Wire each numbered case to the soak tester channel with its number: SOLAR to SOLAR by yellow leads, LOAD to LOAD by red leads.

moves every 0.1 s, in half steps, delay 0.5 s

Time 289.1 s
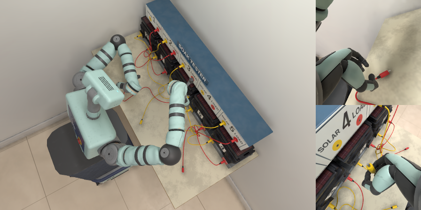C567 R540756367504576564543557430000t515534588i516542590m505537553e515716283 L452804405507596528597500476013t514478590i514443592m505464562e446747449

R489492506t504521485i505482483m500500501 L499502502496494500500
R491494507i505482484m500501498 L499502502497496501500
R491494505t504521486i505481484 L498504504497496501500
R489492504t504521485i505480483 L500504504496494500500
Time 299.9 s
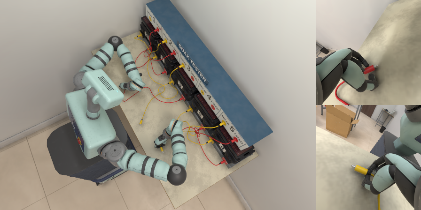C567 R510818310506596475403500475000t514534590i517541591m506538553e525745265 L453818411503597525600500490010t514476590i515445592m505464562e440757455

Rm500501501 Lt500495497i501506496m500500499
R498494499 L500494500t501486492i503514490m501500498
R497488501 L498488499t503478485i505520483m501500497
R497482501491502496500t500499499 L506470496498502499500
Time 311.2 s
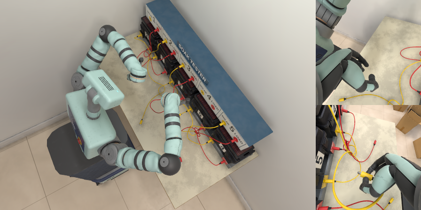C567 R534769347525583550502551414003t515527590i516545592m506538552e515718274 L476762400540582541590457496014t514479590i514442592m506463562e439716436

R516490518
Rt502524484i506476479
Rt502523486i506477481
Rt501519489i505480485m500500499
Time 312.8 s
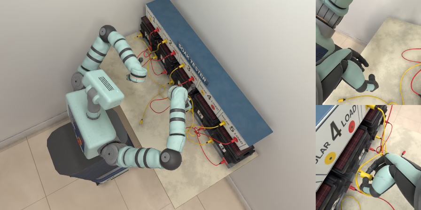C567 R547759363516573567539558428003t515526590i516545593m506538552e516718280 L476763400539582542591458498014t514479590i514442592m506463562e439716437

R515496506t503524485i505478480
Rt504526483i506476478
Rt503522486i505479482
Rt502518490i504482486m500500499
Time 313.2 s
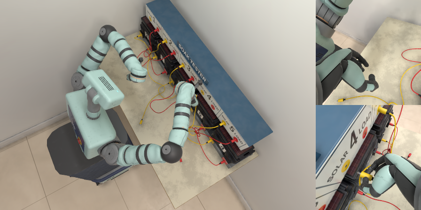C567 R557759369518573566539557427003t515526590i516545593m506538552e517718288 L476763400539582542591458498014t514479590i514442592m506463562e439716437

Rt502514493i503485490
Rt502513494i503486491
R496496498
hold
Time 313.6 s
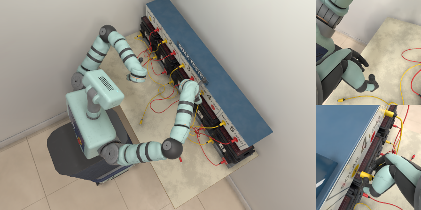C567 R560759371518572566539557427002t514527590i516545593m506538552e518719289 L476763400539582542591458498014t514479590i514442592m506463562e439716437

hold
hold
R502496501
R506498502
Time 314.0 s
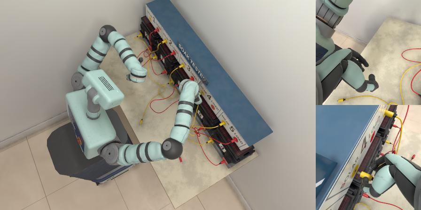C567 R560759370518572567539557427003t515526591i516545593m506538552e518719289 L476763400539582542591458498014t514479590i514442592m506463562e439716437

R506498502
R506496502
R504496502
R503498503
Rt502516492i504484488m500500501
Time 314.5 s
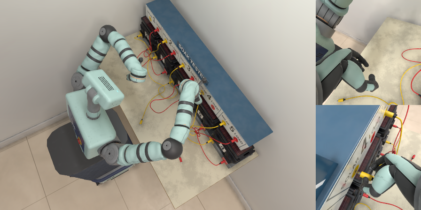C567 R561759371518572567539557427003t515526591i515545593m506538551e518719289 L476763400539582542591458498014t514479590i514442592m506463562e439716437

Rt502519490i504482486
Rt503521488i505480484
Rt504523486i506478482
Rt504525484i506477479
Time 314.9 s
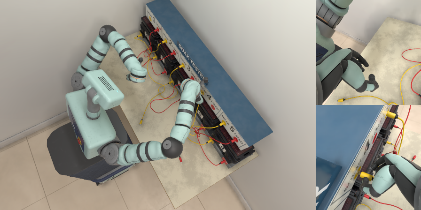C567 R562759371518572567539557427003t514526591i515545593m506538551e518719290 L476762400539582542591458498014t514479590i514442592m506463562e439716437

R501498503500502500500t504526483i506476478
R500498504498508506500
R501498507496514509500
R505498509497510507500
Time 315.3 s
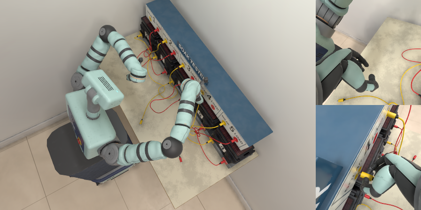C567 R562759371519572567539557427003t514526590i516545593m506538552e518719291 L476763400539582542591458498014t514479590i514442592m506463562e439716437

R507496509498504504500
R507496509500502500500
R508498508
R508496508
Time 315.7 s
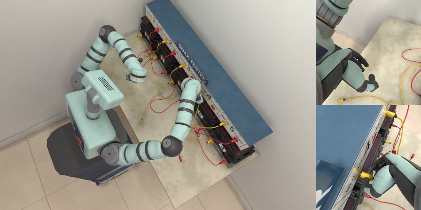C567 R562759371519574565534557425002t512527591i516545593m506538552e518719292 L476762400539582542591458498014t514479590i514442592m506463562e439716437

R508496508
R505494509
R503494512
R503498514
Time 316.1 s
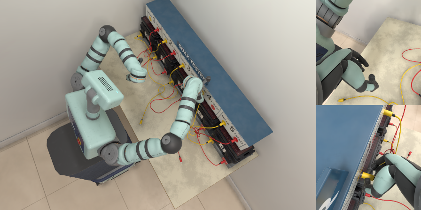C567 R563759372520574564529557424001t510528590i516545592m506538552e518719295 L475762400539582542591458498014t514479590i514442592m506463562e439716437

R502500516
R503502512
R505502509
R506498507
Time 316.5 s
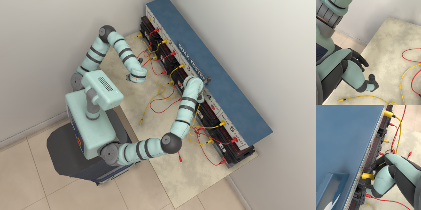C567 R564759372520575564529557423001t509528590i516546592m506538552e518719296 L476762400539582542591458498014t514479590i514442592m506463562e439716437

hold
R505496509
R504496511
hold
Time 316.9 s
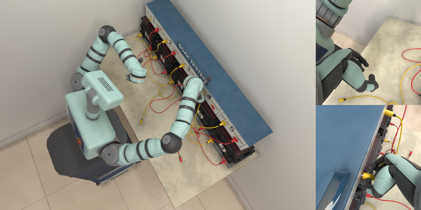C567 R564759372520574564529557424000t508529589i516545592m506538552e518720296 L476762400539582542591458498014t514479590i514442592m506463562e439716437

R504496511
hold
R504496511
R502496510
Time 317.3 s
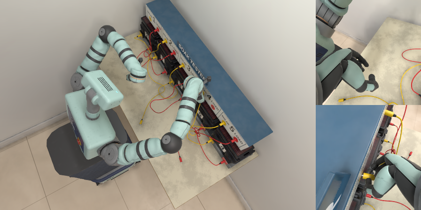C567 R564759372520574564529557424000t508529589i516545592m506538552e518720296 L475762400539582542591458498014t514479590i514442592m506463562e439716437

R498498506
R494498504
R493498506
R492496508
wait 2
R496494509
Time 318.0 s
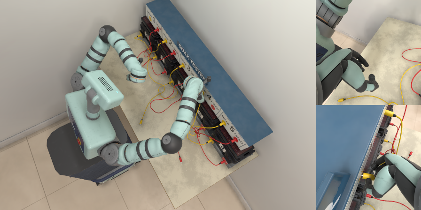C567 R564759372520574564530557424000t508529589i516545592m506538552e518720296 L476762400539582542591458498014t514479590i514442592m506463562e439716437

R500494511
R502494512
R502494512
R502494510
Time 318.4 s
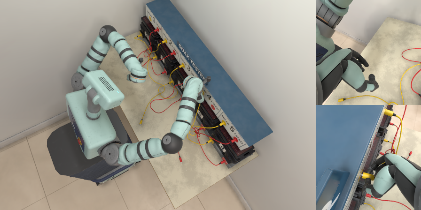C567 R564759372520574564529557424001t509528590i516545592m506538552e518719295 L476763400539582542591458498014t514479590i514442592m506463562e439716437

R503492508
R502492512
R500492515
R499494517
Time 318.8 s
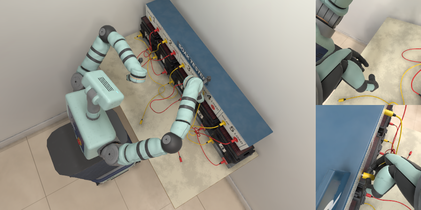C567 R564759372520574564529557423000t509529589i516546592m506538552e518719296 L476762399539582542591458498014t514479590i514442592m506463562e439716437

R499498517
R502500516
R503502512
R505500509
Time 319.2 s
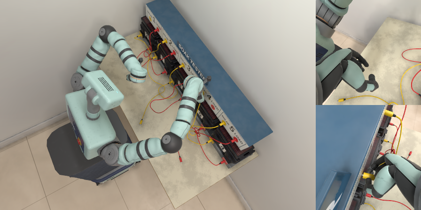C567 R564759372520575564529557423000t508529589i516546592m506538552e518719296 L476762400539582542591458498014t514479590i514442592m506463562e439716437

R508496508
R506496511
R505496513
hold
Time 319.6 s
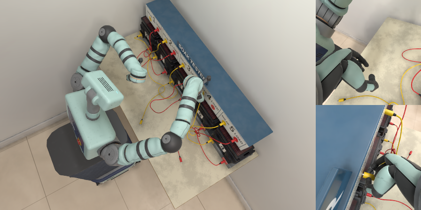C567 R564759373521574564529557424000t509530589i516547592m506538552e518720297 L475762399539582542591458498014t514479590i514442592m506463562e439716437

hold
R503496512t510523485i506476480
R496496509t509520488i505477482m500499501
R491498505t508510496i503489492m500499504
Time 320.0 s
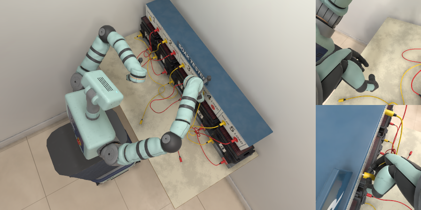C567 R564759373520574564529557424000t508530589i516547592m506538552e518720297 L475762400539582542591458498014t514479590i514442592m506463562e439716437

R491498505t506499500i500503498m500497507
R491496505t505495501i499508499m500499507
R492496503t505495502i499508500m500500503
Rt503495501i499507500m500500502
R494496498t501498500i500503500m500500503
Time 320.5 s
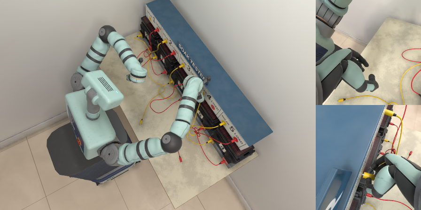C567 R564759373521574564529557424000t509529589i516546592m506538553e518720297 L476762400539582542591458498014t514479590i514442592m506463562e439716437

Rt500500499i500499500m500501504
Rt499501500i500498500m500501502
hold
Rm499500501
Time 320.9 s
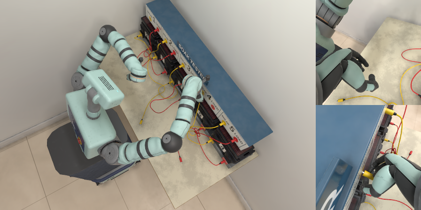C567 R563759374520575564530557424008t514525591i515554591m506536559e518719296 L476763400539582542591458498014t514479590i514442592m506463562e439716437

hold
R498498499t500502500i500498500
R497498497t500504500i500495500
R498500495m501500500
Rt500503500i500495500
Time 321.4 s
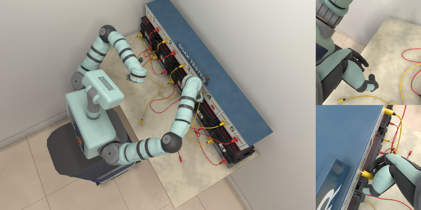C567 R563759373520575564530557424009t514524591i515554591m505537562e517719296 L476763400539582542591458498014t514479590i514442592m506463562e439716437

Rt500498500i500495500
Ri500497500
Rt501508495i502492495m500500499
Rt502518490i503485489m500500497
Rt504524484i505481483
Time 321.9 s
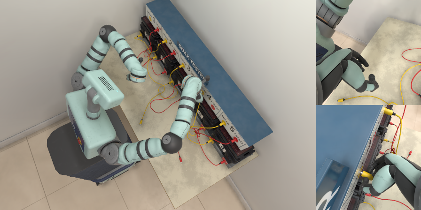C567 R563759373520574564530557424004t514527591i515551592m505536563e518719295 L476763400539582542591458498014t514479590i514442592m506463562e439716437

R499496497t503523485i504481485m500500497
R502496496t504524485i504480485m500500497
R503496497
R506496501i505479484m500500497
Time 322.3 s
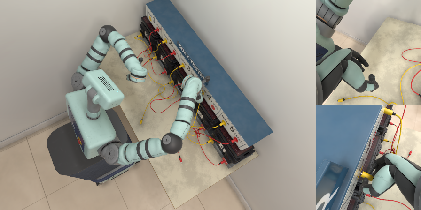C567 R563759372520575564530557424004t514526590i515548592m506536562e518719295 L476763400539582542591458498014t514479590i514442592m506463562e439716437

R507496503
R511496505
R513496506i505479483m500500497
R512496507500500500500
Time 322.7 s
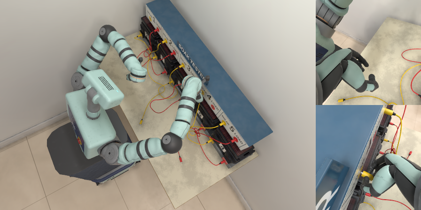C567 R563759373520575564530557424001t514528590i516547591m506536559e518719295 L475763400539582542591458498014t514479590i514442592m506463562e439716437

R509494508
R509494508
R508496508t506521485m500501499
R508500508
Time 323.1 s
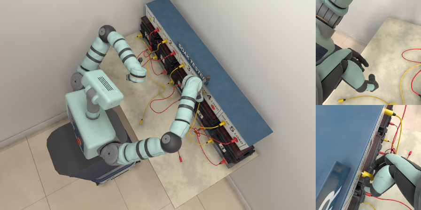C567 R563759373520575564530557424000t512529590i515548592m506536556e518719297 L475762400539582542591458498014t514479590i514442592m506463562e439716437

R508502506
R510502502
R511498500
R512494503
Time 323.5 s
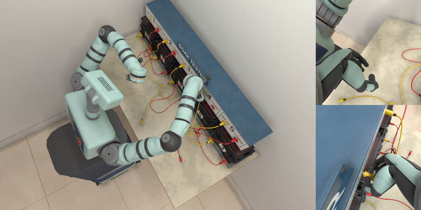C567 R564759373520575563529557423000t512530589i515549592m506536553e518720298 L475762400539582542591458498014t514479590i514442592m506463562e439716437

R511496505
R508498508
hold
hold
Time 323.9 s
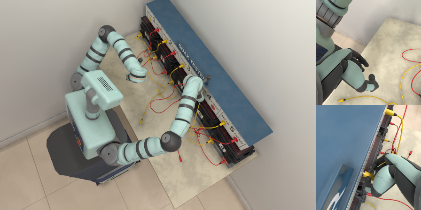C567 R564759373520574564530557424000t511530589i515548592m506537553e518720297 L475762400539582542591458498014t514479590i514442592m506463562e439716437

hold
R499498502t504512494i503487493
R496498500t500499500i500499500
R496498500i500501500
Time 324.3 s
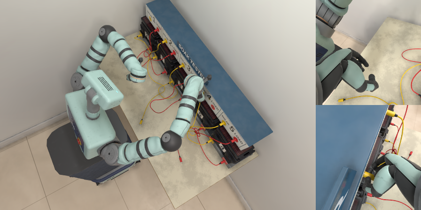C567 R565759374520575564529557423000t511530589i515548592m506537553e518720298 L476762400539582542591458498014t514479590i514442592m506463562e439716437

R496498500t499498500i500502500
R494496499t500498500i500502500
R493492495t500498500i500502500
R490484487t501492501i499508500m500499504
R485474480t502494501i499508499m500499506
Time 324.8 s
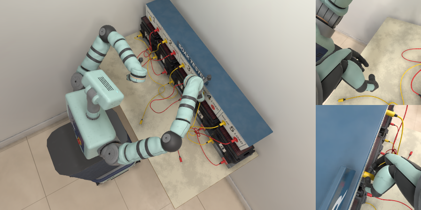C567 R564759373520575564530557424001t511529589i515549592m506537553e518719297 L476763400539582542591458498014t514479590i514442592m506463562e439716437

R467460490i499505500m499499507
R446448498500502500500t503499500m499500505
R425444481496508500500t502500500m500500504
R415446450492516503500
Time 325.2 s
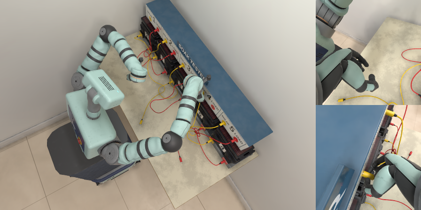C567 R564758373520575563530557423005t511527589i515552592m506537553e518719296 L476763400539582542591458498014t514479590i514442592m506463562e439716437

R421464420491522505500
R434486402489524504500
R446504398486528503500e488498438
R456516405483534499500e498510449
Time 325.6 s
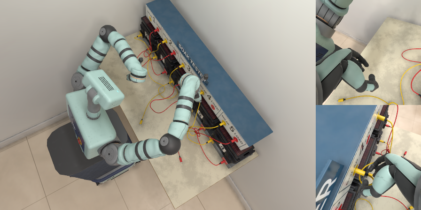C567 R555749370521575563529557423013t513521590i514558592m505536560e513712291 L476763400539582542591458498014t514479590i514442592m506463562e439716437

R465526409483538499500e501514457
R471534411483538499500e498512460
R475542413481538498500
R482548416481540498500
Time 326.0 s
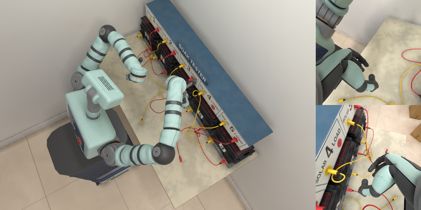C567 R541743355528578556517553417013t514521590i514558592m506536562e508708280 L475763400539582542591458498014t514479590i514442592m506463562e439716437

R489554419480540500500
R497560422479538504500
R501564426478538506500
R503566432478538506500
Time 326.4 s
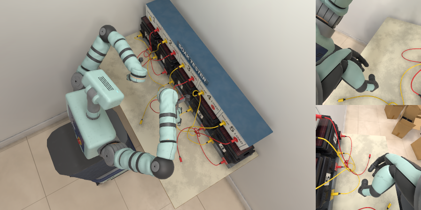C567 R533749334542583537494543410013t514521590i514558592m506536562e507710268 L476763400539582542591458498014t514479590i514442592m506463562e439716437

R507570440479538504500
R509574445479538504500
R514580454479536504500
R515584461479534504500
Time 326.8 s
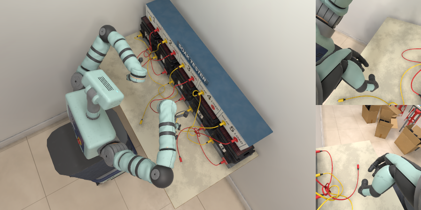C567 R531761315550586512468531410013t514521590i514558592m506536562e507714261 L476763400539582542591458498014t514479590i514442592m506463562e439716437

R516588468482530505500
R517584477488526503500
R513566486490518502500
R508546492493512501500
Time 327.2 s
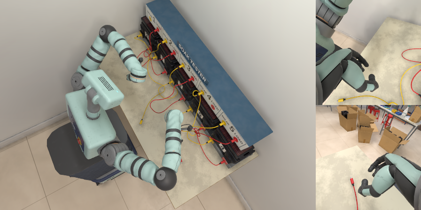C567 R533778300546587483442515420013t514521590i514558592m506536562e511720260 L476763400539582542591458498014t514479590i514442592m506463562e439716437

R502522496
hold
hold
hold
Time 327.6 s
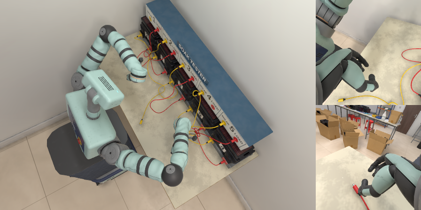C567 R537798292536585461424502435013t514521590i514558592m506536562e519731264 L476763400539582542591458498014t514479590i514442592m506463562e439716437

hold
hold
R499496502
hold
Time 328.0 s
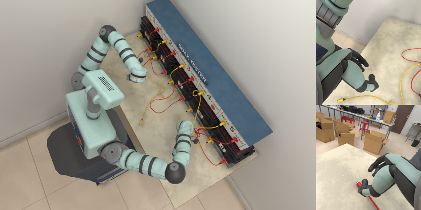C567 R539804291533584457421500439013t514521590i514558592m506536562e522735266 L476762400539582542591458498014t514479590i514442592m506463562e439716437

hold
hold
hold
L499506497498498499500
L501520494494492498500e507510503
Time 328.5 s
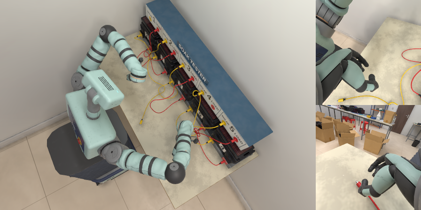C567 R539804291533584457421500439013t514521590i514558592m506536562e522735266 L476763400539582542591458498014t514479590i514442592m506463562e439716437

L502536490490484498500e507510503
L502552481486476498500e511516505
L498566469478466499500e517524505
L492576457473454501500e517526507
L487582444467438505500e518532508
L481582428465424511500e520536509
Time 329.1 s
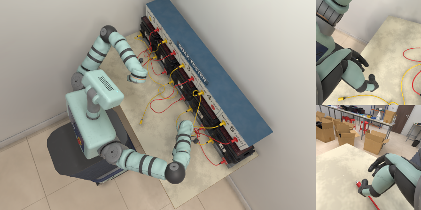C567 R539804291533584457421500439013t514521590i514558592m506536562e522735266 L476765399538582542590457501014t514479590i514442592m506463562e440717437

L477574416463410519500e519540511
L476562409464400528500e518540510
L483548408468392538500e514540513
L496536413472390545500e515542511
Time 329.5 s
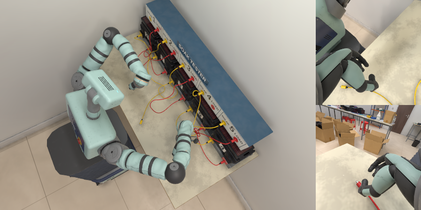C567 R539804291533584457421500439013t514521590i514558592m506536562e522735266 L476780393528588538586460531014t514479590i514442592m506463562e443721438

L509528423475394548500e512542512
L518522438479404548500e511540509
L524518456485416546500e507532509
L524514469488430538500
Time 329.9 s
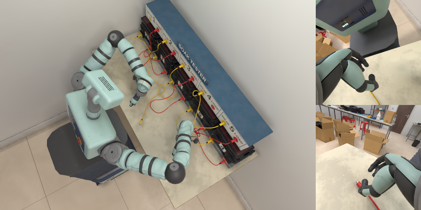C567 R539804291533584457421500439013t514521590i514558592m506536562e522735266 L471797374493597522550484585014t514479590i514442592m506463562e447728439

L520510480490448528500
L511506490495470517500
L503500497498488506500
L500498500
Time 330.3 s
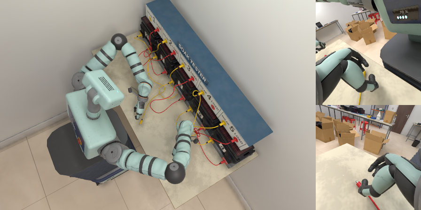C567 R539804291533584457421500439013t514521590i514558592m506536562e522735266 L471804356455588484474505596014t514479590i514442592m506463562e450736440

L497498501500500500500
hold
R498498499
R502514496500502500500 L503508497500490500500
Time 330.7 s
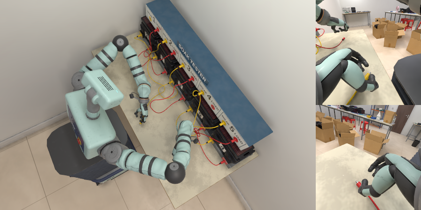C567 R539804291533584457421500439013t514521590i514558592m506536562e522735266 L476806350448575459438500578014t514479590i514442592m506463562e451739441

R505536493 L510522491500478500500
R504546495 L512534492501478498500
R503544497 L511542496501480498500
R502534496 L506536496
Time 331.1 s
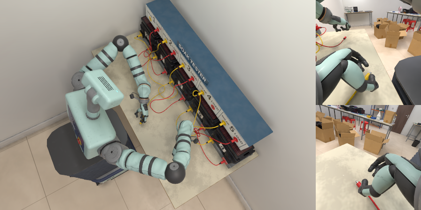C567 R539804291533584457421500439013t514521590i514558592m506536562e522734266 L476807350448574458437500578014t514479590i514442592m506463562e451740441

R499524497 L499524497498496499500
R498514499 L496514498
R497506501 L498508499
hold
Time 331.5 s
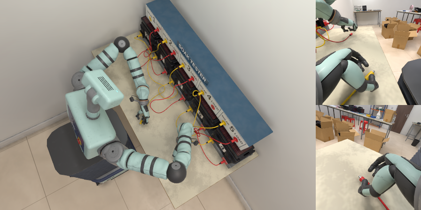C567 R540813290532584456420500440013t514521590i514558592m506536562e523739267 L479813348454574451427499568014t514479590i514442592m506463562e452741440

L497500501
hold
hold
R498496499t500504500i500496500 Lt500496500i500504500
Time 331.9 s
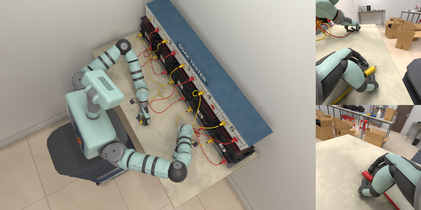C567 R541818290533584456420500440013t514521590i514558592m506536562e525743268 L480818348456574449424500566014t514479590i514442592m506463562e454746440

Rt500505500i500495500 L497498501t500495500
Li500505500
Ri501495500 Li501504500
R498494499t500502500i501495500 Li501504500
Rt500497500i501495500 Lt500498500i501504500
Rt500502498i500496498 Lt499503500i500504500
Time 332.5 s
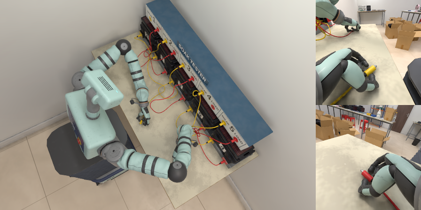C567 R540818290533584457420500440011t514522590i514556592m506536562e525743268 L480818348456574449424500566012t515478590i514444591m506463562e454747440

Rt501513493i502489492m500500498 Lt500498499i500504498
Rt503522487i504483486m500500497 Lt501488494i502512493m500500498
R497496501t503523487i504482486 L496496500t502478488i504517487m500500497
R497492501t503522487i504481486m500500497 L496490498t502482491i503514491
